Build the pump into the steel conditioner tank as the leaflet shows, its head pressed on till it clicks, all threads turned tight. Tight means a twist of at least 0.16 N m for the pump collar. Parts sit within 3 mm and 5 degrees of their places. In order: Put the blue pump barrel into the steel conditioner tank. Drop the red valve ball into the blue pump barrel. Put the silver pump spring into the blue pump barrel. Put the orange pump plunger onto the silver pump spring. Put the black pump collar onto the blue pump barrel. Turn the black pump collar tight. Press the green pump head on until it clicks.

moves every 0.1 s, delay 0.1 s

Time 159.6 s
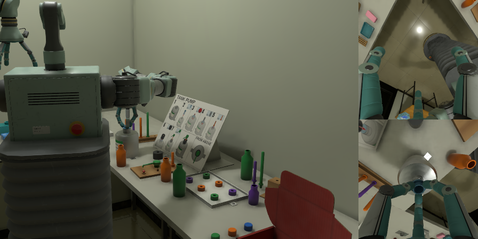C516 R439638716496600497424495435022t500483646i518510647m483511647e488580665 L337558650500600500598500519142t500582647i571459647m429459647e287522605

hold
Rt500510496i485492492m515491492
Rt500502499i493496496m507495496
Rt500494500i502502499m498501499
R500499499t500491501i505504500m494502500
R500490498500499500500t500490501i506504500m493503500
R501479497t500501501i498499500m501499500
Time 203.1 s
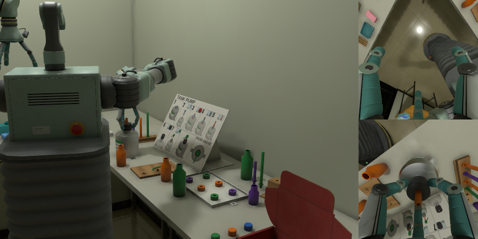C516 R439639716500600499550501587044t500470647i527516647m474515648e486565666 L337558650500600500598500519142t500582647i571459647m429459647e287522605

R500499499500544499500t500518493i481489491m520489490
R500499499500558499500t500519492i479489490m521488489
R501499499501563500500m520487490
R501499499501564500500t500518493
R501499499500565500500
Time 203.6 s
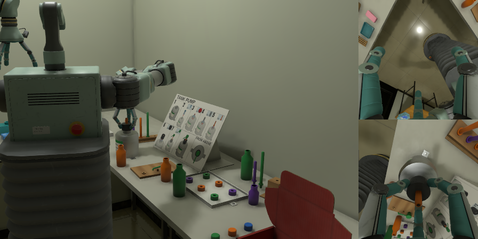C516 R439639716500600499595500531041t500472646i526514646m476515646e487568666 L337558650500600500598500519142t500582647i571459647m429459647e287522605

R501499499500564499500
R501499499500564499500
R501499499500564499500
R501499499500565500500
R502499499500565500500
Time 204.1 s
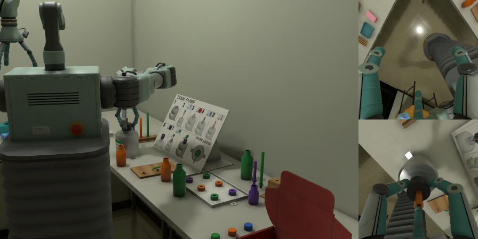C516 R439639716500600499577500436041t500472647i526515646m475514646e487571666 L337558650500600500598500519142t500582647i571459647m429459647e287522605

R502499499500564499500e499513499
R501499498500564499500
R501499498500564499500
R501499498500564499500
R501499498500564499500
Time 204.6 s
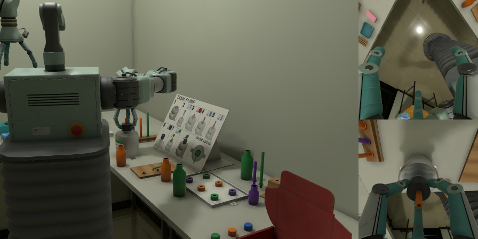C516 R439639717500600500477500403041t500472647i525515646m475514646e488577665 L337558650500600500598500519142t500582647i571459647m429459647e287523605

R501499498500564500500
R501499498500565500500
R501499498499565500500i481487491
R501499498499564500500
R500499498499564500500
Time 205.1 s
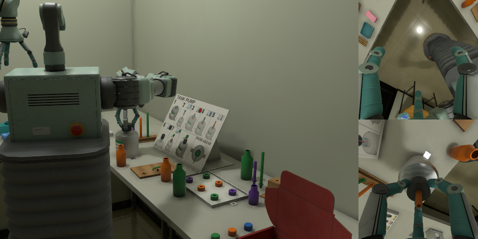C516 R439639717500600500409500459041t500472646i525515646m475515646e488581665 L337558650500600500598500519142t500582647i571459647m429459647e287523605

R500499498500560499500
R500499498500542499500
hold
R500499498500506500500
hold
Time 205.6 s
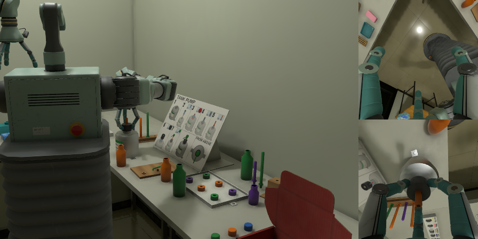C516 R439640717500600500403500524041t500472646i526515646m475515646e487584665 L337558650500600500598500519142t500582647i571459647m429459647e287523605

hold
Rt500513495i485490493m515489493
Rt500504498i495497498m505496498
R500499498500499500500t500499500i501500500m499500500
R500499498500496500500t500498500i502501500m499501500
R500499498500478501500t500497500i503501500m498502500e496499502
R501499499500458501500t500496500i504502500m497502500
R501499499500445501500t500494500i504503500m495503500
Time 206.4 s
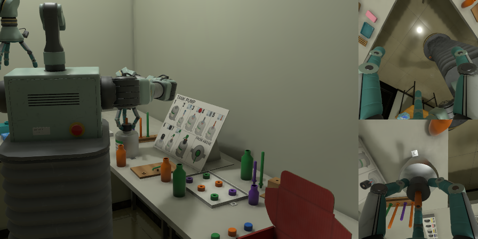C516 R439640716500600500401500516047t500469647i528516646m473516647e487584665 L337558650500600500598500519142t500582647i571459647m429459647e287523605

R501498499500440500500i503502500
R500498499500439500500
R500498499500439500500m499500500
R500499499500440500500
R500498499500440501500
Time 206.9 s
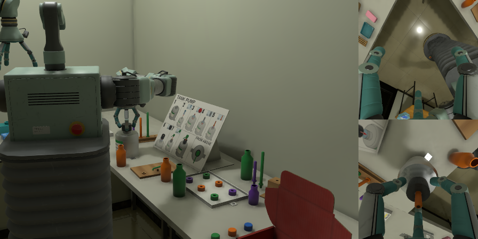C516 R439640716500600499427499432058t500463647i532518646m468519647e487579665 L337558650500600500598500519142t500582647i571459647m429459647e287522605

R500498499500439501500
R500498499500439501500
R501499498501439500500
R500498499501439501500e498495501
R500499498500439501500
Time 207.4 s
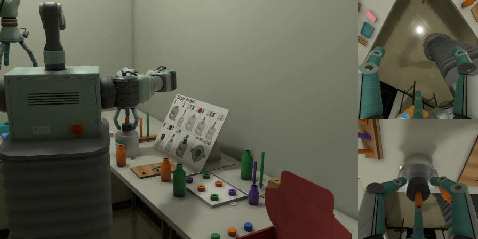C516 R439640716500600499514499401058t500463647i532518646m468519647e487574665 L337558650500600500598500519142t500582647i571459647m429459647e287522605

R500498499500439501500
R500498499500439500500
R500498499501439500500
R500499498500439500500
R501499498500439500500
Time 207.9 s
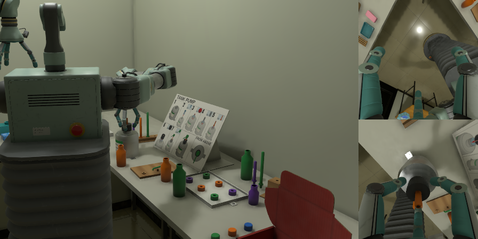C516 R439640716500600499593500463058t500463647i532518646m468519647e487570666 L337558650500600500598500519142t500582647i571459647m429459647e288523605

R501498499500440501500
R500498499500440501500t500504500i497498500m504498500
R500498499500439501500t500505500i496498500m505497500
R500499499500442500500t500505500i496498500
R500499499500460500500t500505500i496498500m505497500
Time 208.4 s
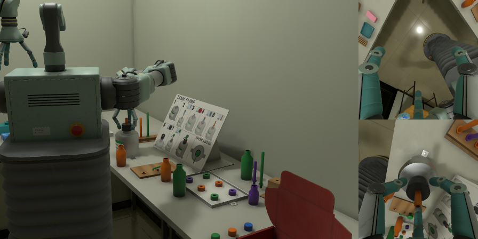C516 R439639716500600499589501546052t500466647i530517646m470517647e487568666 L337558650500600500598500519142t500582647i571459647m429459647e288523605

Rt500505500i496498500m505497500
Rt500501500i496498500m505497500
R501499498500503500500t500501500i500499500m502499500
R501499498500521500500t500508497i492495497m509495496
R500499498500541500500t500515495i485491493m517491492
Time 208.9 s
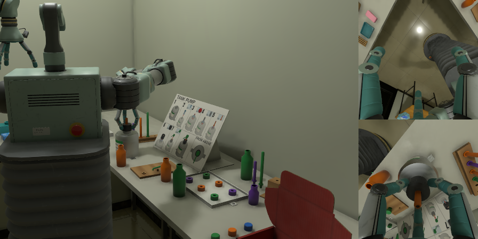C516 R439640717500600499568501573045t500469647i527516647m474515647e486566666 L337558650500600500598500519142t500582647i571459647m429459647e288523605

R500499499500555500500t500518493i478489490m521487489
R500498499500560500500
R500498499500561499500e499511501
R501498499500561499500i480489491
R501498499500561499500
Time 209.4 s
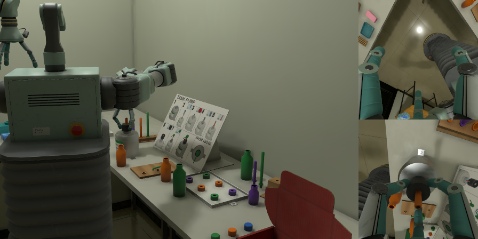C516 R439640716500600499600500495042t500471646i526515646m476515646e487570666 L337558650500600500598500519142t500582647i571459647m429459647e287522605

R501498499501561499500
R501498499501561499500
R501498499500560500500
R501498499500560500500
R501498499500561500500
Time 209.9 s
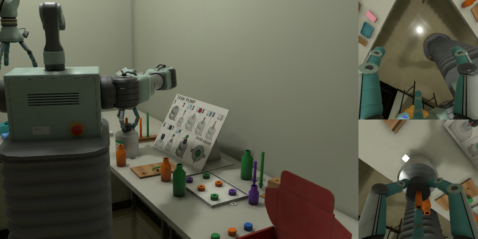C516 R439640716500600500561500421042t500471646i525515646m476514646e487573665 L337558650500600500598500519142t500582647i571459647m429459647e287522605

R501498499500561499500
R501498499500561499500
R501498498500561500500
R501498498500561500500
R501498498500561500500i480489491m520486490
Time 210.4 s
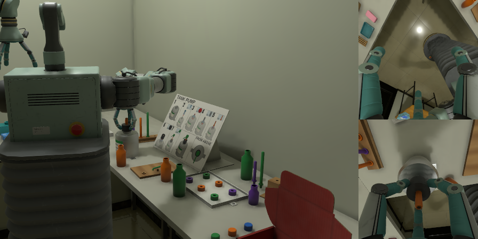C516 R439640716500600500471500404042t500471646i525515646m475515646e488577665 L337558650500600500598500519142t500582647i571459647m429459647e287522605

R501498498500561500500e496513500
R501498498500560500500
R501498498499559500500
R501498498499551499500
R501498498500542499500
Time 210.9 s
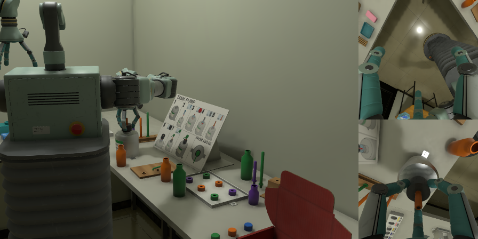C516 R439640717499600500403499476042t500471646i525515646m475514646e487583665 L337558650500600500598500519142t500582647i571459647m429459647e287522605

R501498498500536500500
R501498498500534500500
R501498498500534500500
R500498498500534500500i478492491m517482490
R500498498500534500500i476494490m516481490
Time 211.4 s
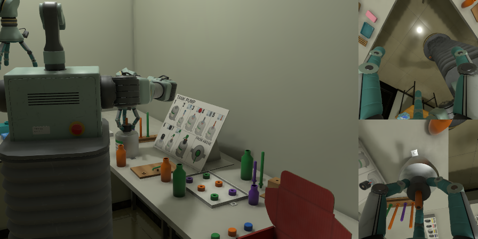C516 R439640717500600500404500527042t500472646i527512646m478518646e487585664 L337558650500600500598500519142t500582647i571459647m429459647e287522605

R500498498500532500500
R500498498499522500500i473499490m513477490e496499501
R500498498500512500500i473502491m512474490
Ri473504491m511472490
Ri473505491m510471490
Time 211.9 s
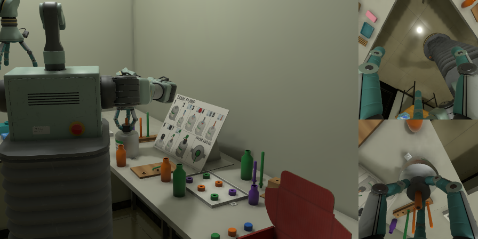C516 R439640716500600500421500561041t500472646i528508646m480521646e486586664 L337558650500600500598500519142t500582647i571459647m429459647e287522605

hold
Rt500512496i479501494m510479493
Rt500504499i494500499m504494499
R501499499500501500500t500499500i501500500m500501500
Rt500498500i502501500m498501500
R500498499t500497500i502502500m497500500
R500490499t500496500i503503500m496500500
R500480499t500494500i503506500m492500500
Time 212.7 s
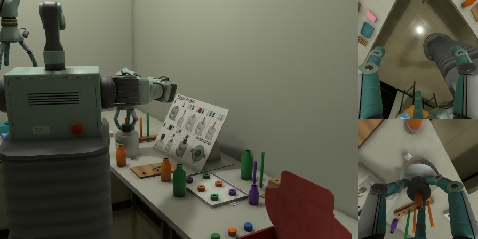C516 R439640716500600500421500562047t500470646i531509646m478523646e487586664 L337558650500600500598500519142t500582647i571459647m429459647e287522605

R502467496500499500500i502507500m492498500
R505459493500495500500t500503500i494504500m498492500
R512461485500489500500t500505499i491500499m505491499
R520470477500482500500t500502500i497501500m501496500
R528486468499475500500t500503500i496498499m504497499
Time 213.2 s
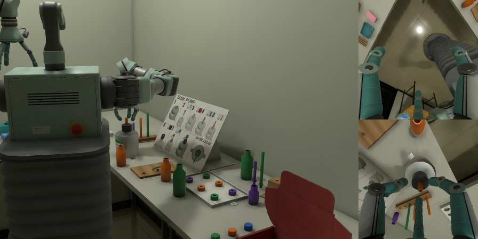C516 R442626713500600500416500555046t500468646i527515646m474516646e493576663 L337558650500600500598500519142t500582647i571459647m429459647e287522605

R534500462499470500500t500509498i489494496m510494496
R538512458499466500500t500501500i498499500m502499500
R540518455500464500500t500506499i492495498m508495498
R540520455500463500500t500496502i506503503m494503503
R540521454500463500500i505503502m495503502
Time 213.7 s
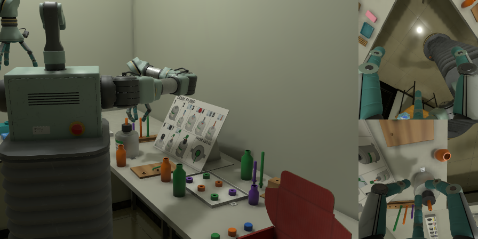C516 R458628696500600500400500508032t500474645i520512644m480512645e514577650 L337558650500600500598500519142t500582647i571459647m429459647e287522605

R540521455499464500500
R540522454499464500500
R539523455500464500500t500499500
R539525456500464500500
R537526458500466500500
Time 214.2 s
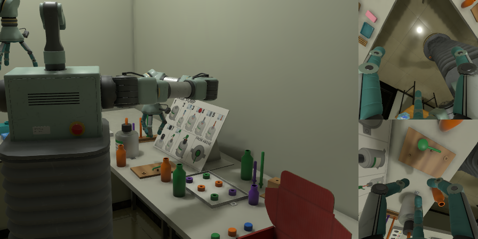C516 R474638677500600500410500457044t500470647i526515647m474515647e530578634 L337558650500600500598500519142t500582647i571459647m429459647e287522605

R534526462500469500500
R524529471500477500500
R515530482500485500500
R506530491
R502525497
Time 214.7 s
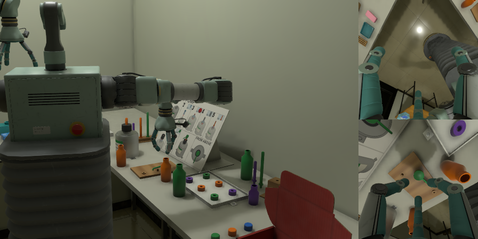C516 R488653662500600500437500422044t500469647i526515647m474515647e540578617 L337558649500600500598500519142t500582647i571459647m429459647e287522606

R500516499
hold
R499500498500500500500
hold
hold
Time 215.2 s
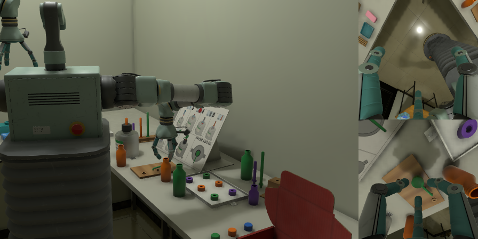C516 R488658662500600500437500422044t500469647i526515647m474515647e539580617 L337558650500600500598500519142t500582647i571459647m429459647e287522606

hold
hold
R499498500
hold
R499498500
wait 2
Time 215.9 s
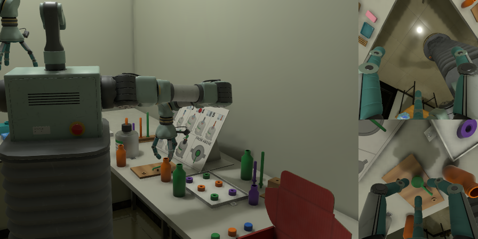C516 R488658662500600500437500422044t500469647i526515647m474515647e539580617 L337558650500600500598500519142t500582647i571459647m429459647e287522606

R499500499500506500500
R499503499500514500500
R499505500500526500500
R499506500500533500500
R499508500500533500500
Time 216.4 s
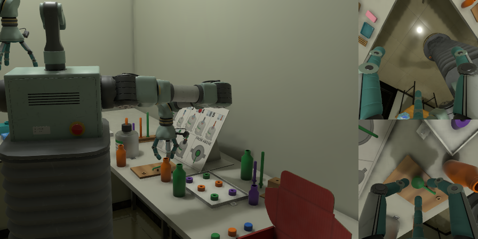C516 R488660662500600500419500442044t500469647i526515647m474515647e539581618 L337558650500600500598500519142t500582647i571459647m429459647e287522606

R499511500500527500500
R499515499500517500500
R499517499
R499513498
R499506499
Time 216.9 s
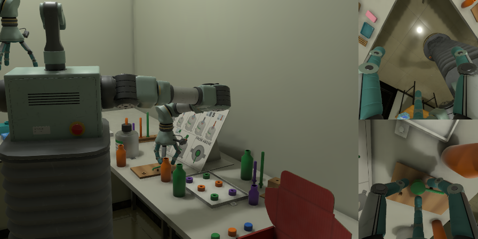C516 R488667662500600499407499464044t500469647i526515647m474515647e538584619 L337558650500600500598500519142t500582647i571459647m429459647e287522606

hold
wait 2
R500498499t500505500i496498500m504497500
R500497499500499499500
Rt500505500i496497500m504497500
Rt500505500i496497500m505498500
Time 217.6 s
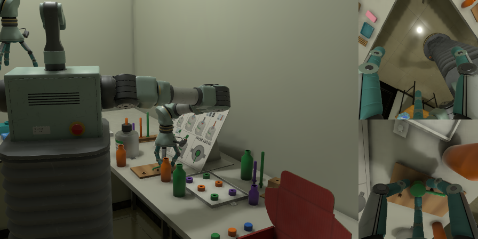C516 R488667662500600499407500463037t500474647i523514647m477513647e538584619 L337558650500600500598500519142t500582647i571459647m429459647e287522606

Rt500505500i496497500m505498500
R499497499t500505500i496498500m505498500
R499490499t500505498i494497497m506496497
R499482500t500515493i481490490m518489490
R497471502t500523487i471483480m529483480
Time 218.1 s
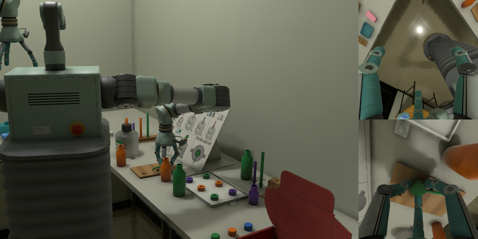C516 R488666662500600499407500463029t500478647i520512647m480512647e538583619 L337558650500600500598500519142t500582647i571459647m429459647e287522606

R494463506t500526485i468482478m532482477
R485458514t500525486i469482479
R478456523500501500500t500524487m531482478e487493526
R471455530
R469455532500502500500
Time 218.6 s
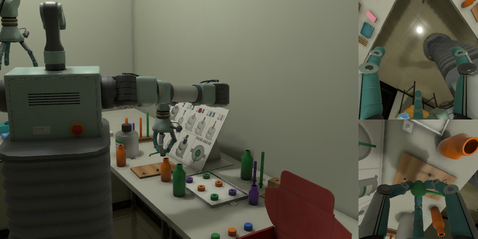C516 R482649669500600500407500464027t500480646i519511646m481511646e535580626 L337558649500600500598500519142t500582647i571459647m429459647e287522606

R467459534
R466463535
R464467537500501500500
R463470539500502500500
R461472541
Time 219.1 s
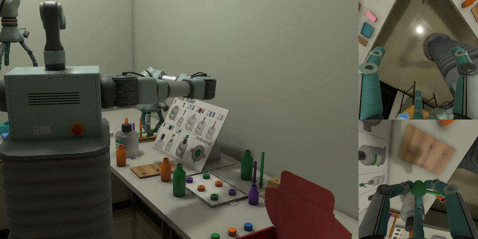C516 R469633684500600499406500465027t500480646i519511646m481511646e524577640 L337558650500600500598500519142t500582647i571459647m429459647e287522606

R461472541501502500500
R460472541
R461472541501502500500
R462473540
R465475537
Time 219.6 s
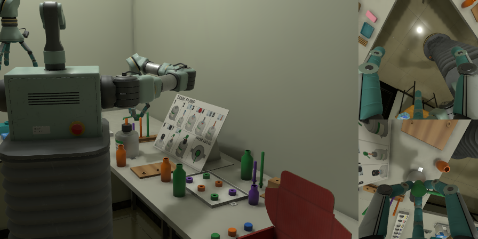C516 R451621703500600499405500468027t500480646i519511646m481511646e504570657 L337558650500600500598500519142t500582647i571459647m429459647e287522605

R471479530501501500500
R479484521
R489491510
hold
hold
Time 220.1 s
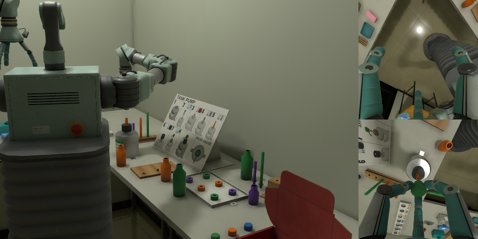C516 R439613716500600500405500470027t500480646i519511646m481511646e487564665 L337558650500600500598500519142t500582647i571459647m429459647e287522605

R501499499
hold
R500500499t500527484i465480473m536480472
R500506499t500532479i460477466m541477464
R500513499t500533478i459477464m541476462
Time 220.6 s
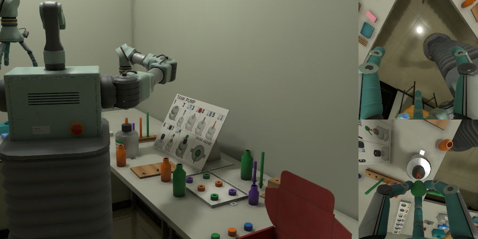C516 R439613717500600500405500470026t500480646i519511646m481511646e487564665 L337558650500600500598500519142t500582647i571459647m429459647e287522605

R500521498
R500525499i459477463m541476462
R501522499
R501516499
R500512498
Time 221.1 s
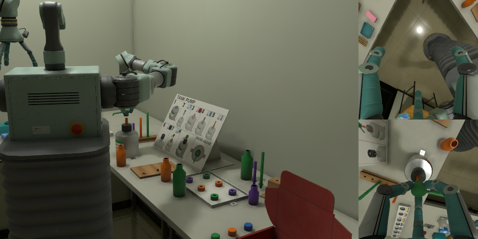C516 R439622717500600500405500469026t500481645i519511645m482511646e488570665 L337558650500600500598500519142t500582647i571459647m429459647e287522605

R500510498
R500509498
R501510499
R501511499
R500511499
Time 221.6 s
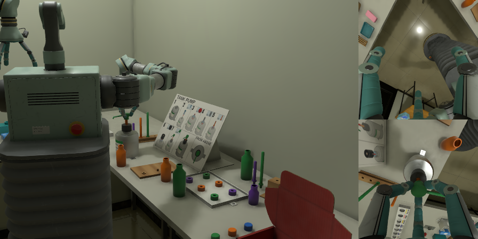C516 R439625716500600501405500470026t500481645i519511645m482511646e488572665 L337558649500600500598500519142t500582647i571459647m429459647e287522605

R500513499i459477465
R501514499
hold
hold
R501515499
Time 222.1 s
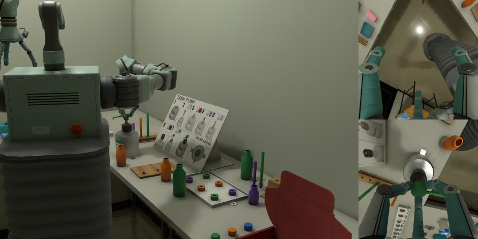C516 R439626717499600501405500470026t500481645i519511645m482511645e488573665 L337558649500600500598500519142t500582647i571459647m429459647e287522606

R501517498
R501517498
hold
Rt500533478i460476465m541476464
hold
hold
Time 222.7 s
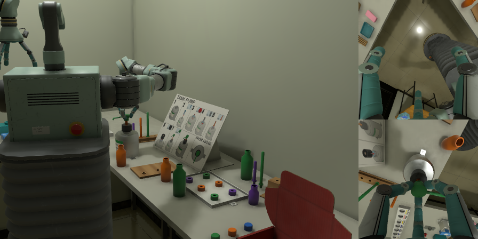C516 R439627717499600501405500470026t500481645i519511645m482511645e488573665 L337558649500600500598500519142t500582647i571459647m429459647e287522606

R501506498t500518491i476486487m524486486
R501500498t500501500i499500500m501500500
R501500499t500499500i501501500m499501500
R501500499t500498500i502501500m498501500
Rt500497500i502501500m498501500
R501498497t500500499i499500500m501500500
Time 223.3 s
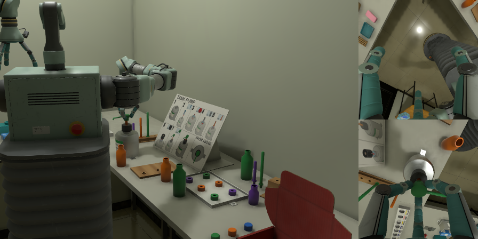C516 R439627717500600500405500470031t500478645i521512645m479512646e487573665 L337558650500600500598500519142t500582647i571459647m429459647e287522606

R500492497t500491500i507504500m492505500
R500484498t500482501i515509501m485509500
R500472499t500477502i518511501m481510501
R500463499
R500457499i508504500m492504500
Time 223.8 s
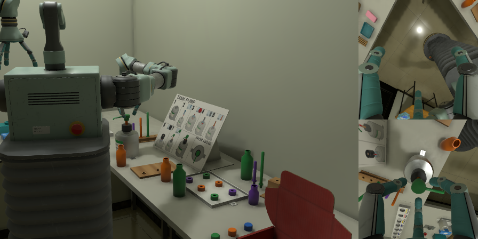C516 R439621717500600500405500469068t500457647i536521647m464521647e488568665 L337558650500600500598500519142t500582647i571459647m429459647e287522605

R500457498t500497500
R500464498
R500474498
R500486499
R500493499
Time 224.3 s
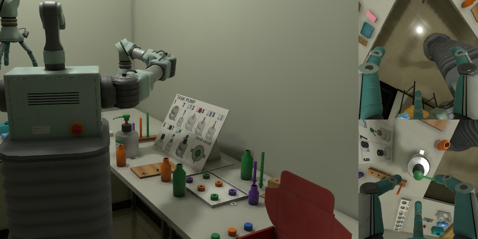C516 R439606716500600500405500469079t500452647i541523646m459524647e487559665 L337558649500600500598500519142t500582647i571459647m429459647e287522605

hold
hold
hold
hold
hold
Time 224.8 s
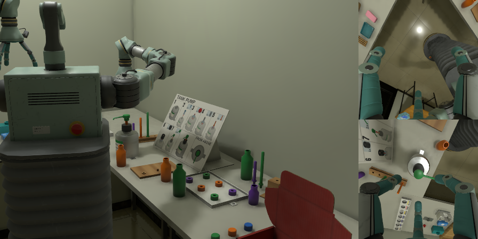C516 R439605717500600500405500470079t500452647i541524646m459524647e486558665 L337558650500600500598500519142t500582647i571459647m429459647e287522605

R501499498
hold
hold
hold
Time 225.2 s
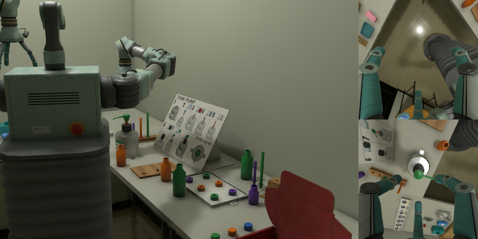C516 R439605716500600500405500470079t500452647i541524646m459524647e486558665 L337558650500600500598500519142t500582647i571459647m429459647e287522605

R500499498
done
